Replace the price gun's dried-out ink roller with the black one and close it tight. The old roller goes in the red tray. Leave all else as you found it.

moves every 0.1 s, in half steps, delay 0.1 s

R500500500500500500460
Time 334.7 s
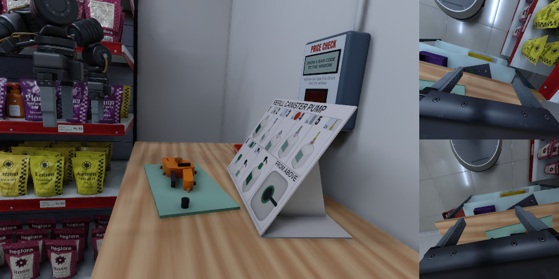C512 R428522378500600500473500596110e403426319 L407533472500600500473500596110e348452484

R507500496500518500460 L497494489500504500500
R520500489500544500460 L491486472500512500500
R532500482500572500460 L487478459500516500500
R540500478500590500465 L486476454500518500500
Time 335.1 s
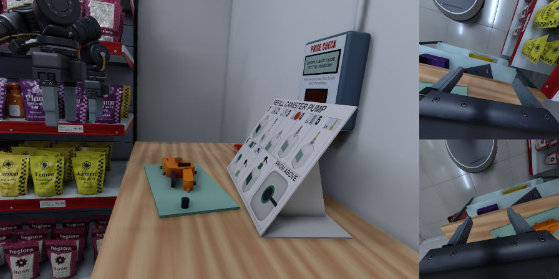C512 R431522377500600500492500600070e405427318 L406532468500600500478500597110e347451483

R545500476500600500500 L486476456500518500500
R546500478500604500500 L486478456500518500500
R546500478500604500500 L485478458500518500500
R546500478500606500500 L486478456500518500500
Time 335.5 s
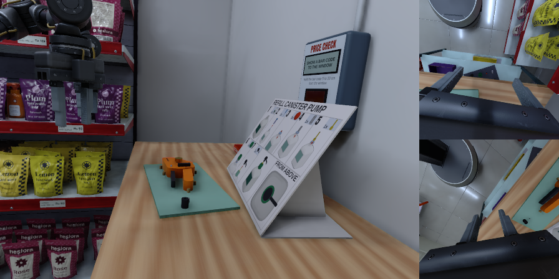C512 R439522372500600500556500583042e412430314 L403527460500600500490500599110e346448482

R547500476500604500500 L486476456499518502500
R547500476500604500500 L486476454499518502500e499476483
R546500478500604500500 L486478456500518500500e497474482
R544500478498606499500 L486478456500518500500
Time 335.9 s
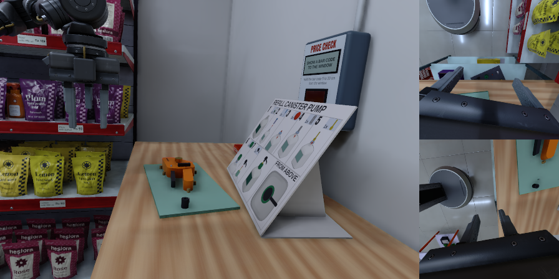C512 R449522368499600500597501525042e419435310 L400523451500600500502500600110e346444479

R544498478498604499500 L486478456500518500500
R544500478500604500500 L486478456500518500500
R547500476501604498500 L486478456498518499500
R547500476500604500500 L486476456498518501500
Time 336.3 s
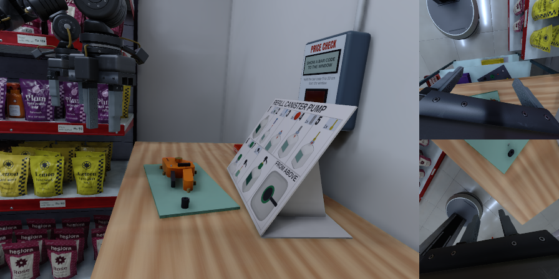C512 R457522363499600501589501455042e425440308 L397518443501600501515499599110e345439476

R546500478498604499500 L486476456499518502500
R546500478498606499500 L485478458500518500500
R544502478500604500500e510516503 L489484467500514500500
R544504478500604500500e508514502
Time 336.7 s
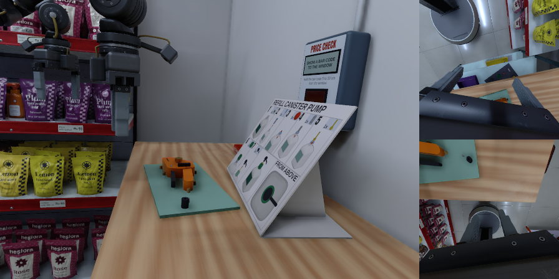C512 R467522359500600500538500407042e429446307 L395514434500600500527499596110e345436473

R544510478500604500500e507514504
R541520481498604499500e514524502
R534530485498606499500e517528499 L502500501
R524540488500604500500e522530496
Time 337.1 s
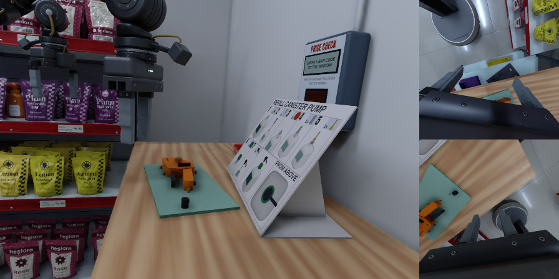C512 R476526354500600500459500409042e432450308 L394513433500600500528500596110e345435472

R513546491500604500500e521530492
R506550495500604500500e522534490
R500550500500604500500e521532492
R500550500500602500500e521534492
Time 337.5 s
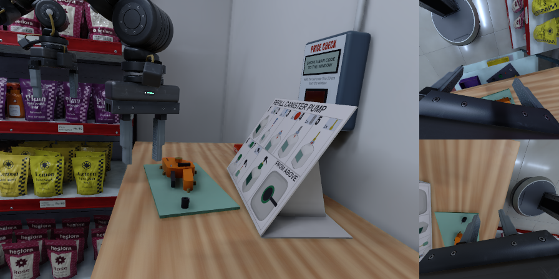C512 R477536353500600500409500458042e436457306 L394513433500600500528500596110e345435472

R500544500500596500500e517526492
R500540500500584500500e514526494
R500530500500566500500
R500522500500548500500
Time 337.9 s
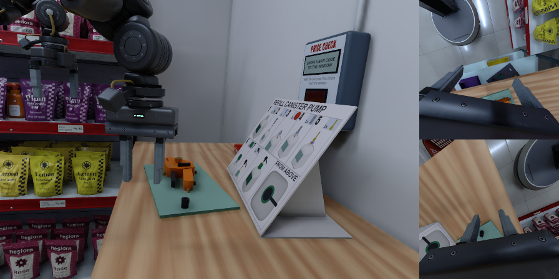C512 R478543353500600500400500510042e439461305 L394513433500600500528500596110e345435472

R500512500500528500500
hold
hold
hold
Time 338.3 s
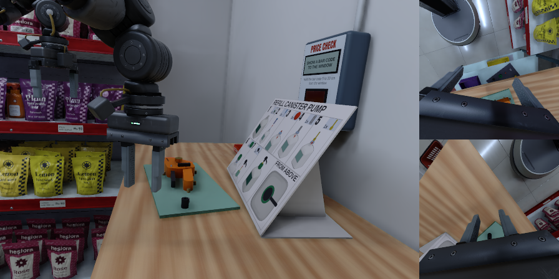C512 R478545353500600500404500527042e440464305 L394513433500600500528500596110e345435472

B504500496
B516500487
B531499474
R509508498 L511504499 B544499462
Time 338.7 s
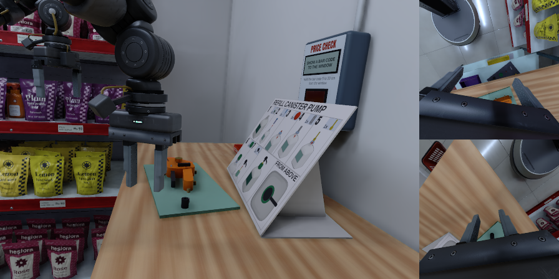C512 R483544349501600500405501530042e445464302 L403513432501600500532500595110e356435473

B553498455
B558497451
R499498496 L499498498 B559497450
B553498456
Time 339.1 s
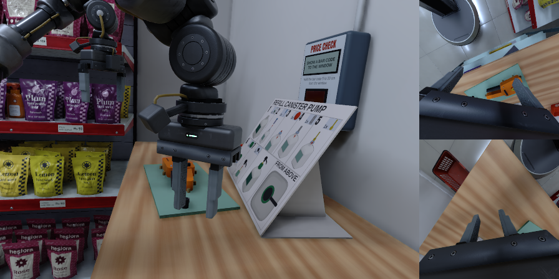C512 R505546333500600500409500542042e458464292 L436514425500600500544500590110e388435472

R496498499 B545498463
B532499473
R495496503 B517499486
R493494504 L489496503
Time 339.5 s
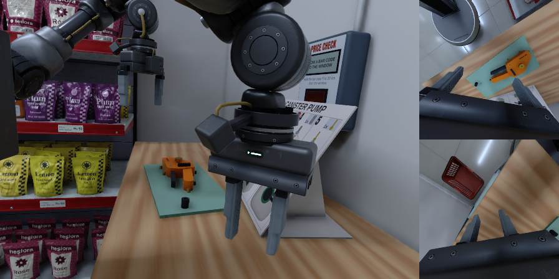C512 R521546318499600501414499551042e471464281 L462514416499600500552500585110e422435467

hold
L493498502
hold
hold
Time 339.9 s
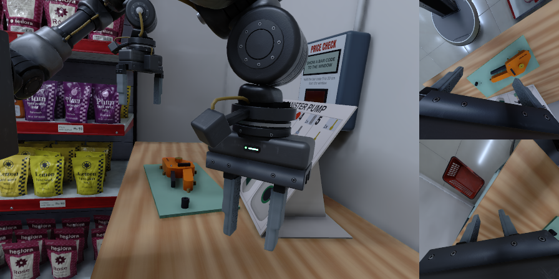C512 R520545318500600500414500551042e471464281 L460513417500600500552500585110e423435467

hold
hold
L499498504500504500460 B500500500
L508500515500530500460
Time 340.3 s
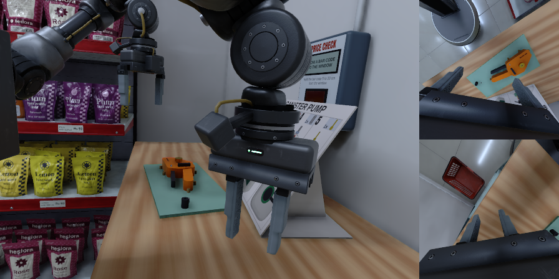C512 R520545318500600500414500551042e472464280 L461513417500600500553500585110e424435467

L521500527500558500460
L529500542500584500460
L531500549500600500460e495506511
L532500553500608500464e493504508
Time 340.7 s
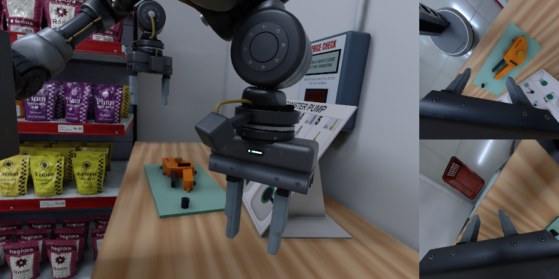C512 R520545318500600500414500551042e472464280 L466513424500600500588500548070e423437470

L535500552501610498500e494504507
L535500550501610498500e496504505
L535500552502610499500
L535498552502610499500
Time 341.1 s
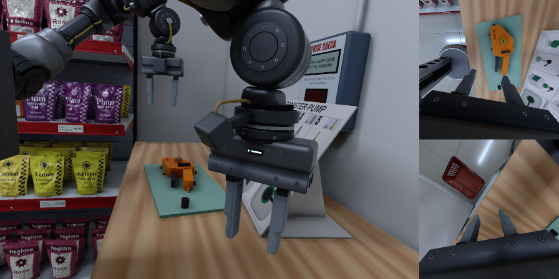C512 R520546318500600500414500551042e472464280 L473514434500600500597500475043e422438471

L535500552501610498500
L533502551500610500500e503498497
L533508551502610501500e504496493
L531520545502610499500e508500494
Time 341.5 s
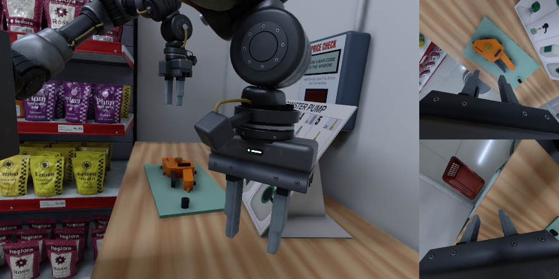C512 R520545318500600500414500551042e472464280 L479514444500600500562500421042e423438471

L527534537501610498500
L517548526500612500500e516528517
L508558515500612500500e517536522
L503562505500610500500e518540524
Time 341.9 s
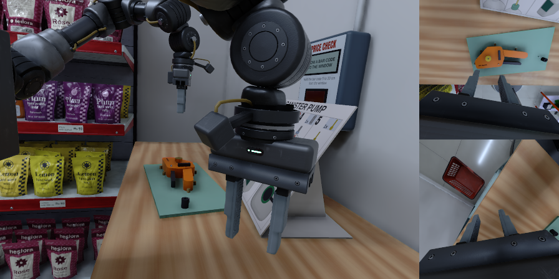C512 R520545318500600500414500551042e472464280 L483523450500600500482500402042e426442473

L501562502501610498500e516540524
L500562500501610498500e518546524
L500562500500608500500e517546522
L498562499500610500500e518542516
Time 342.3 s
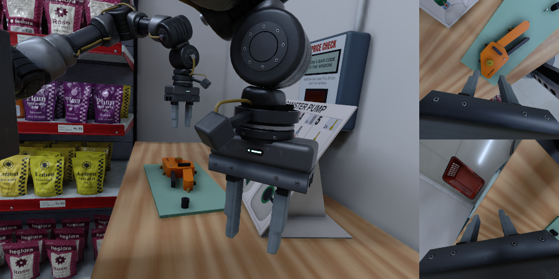C512 R520546318500600500414500551042e472464280 L484535451500600500420500440042e430451477

L500562500500610500500e518544518
L500562500500610500500e516544515
L500562500500606500500e516548515
L500556500500596500500e513538512
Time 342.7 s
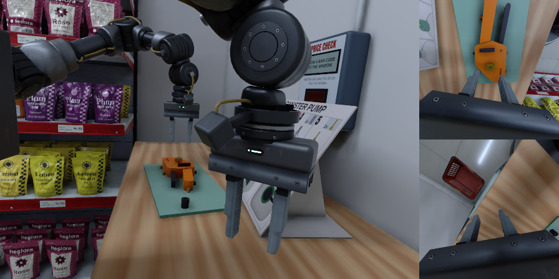C512 R520546318500600500414500551042e472464280 L484546451500600500400500502042e432457479

L500546500500584500500
L500532500500562500500
L499520498500542500500
L499510498500522500500e502518507
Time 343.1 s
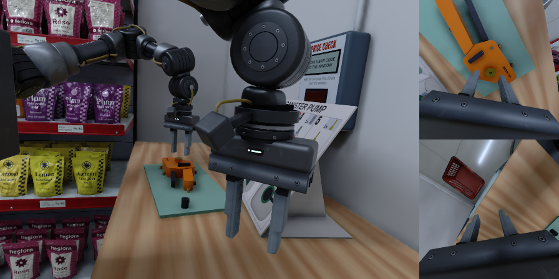C512 R520546318500600500414500551042e472464280 L484555451500600500416500554042e435464481

L500506500e499520510
hold
L500500500500500500500
hold
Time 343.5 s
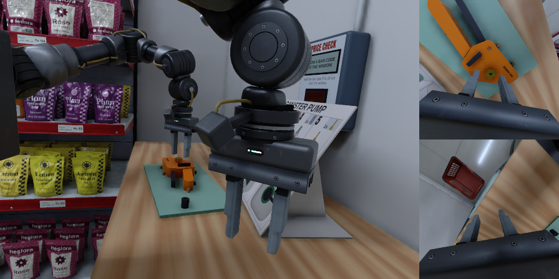C512 R520546318500600500414500551042e472464281 L484556451500600500418500557042e435466482

hold
hold
L496514501500504500500
L494526500500508500500
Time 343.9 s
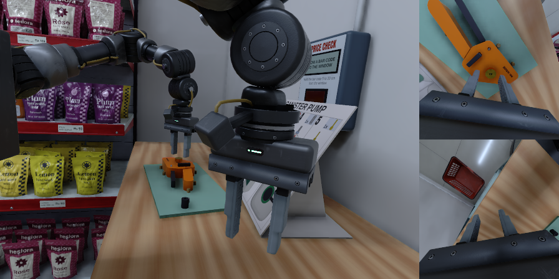C512 R520545318500600500414500551042e472464281 L484556450500600500418500557042e435466482

L494528500500510500500
L498518499501510498500
hold
L500502500500502500500
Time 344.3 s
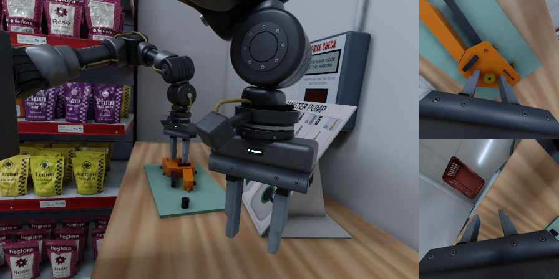C512 R520546318500600500414500551042e472464281 L483561450500600500422500562042e436468482

hold
L500500500500500500476
hold
hold
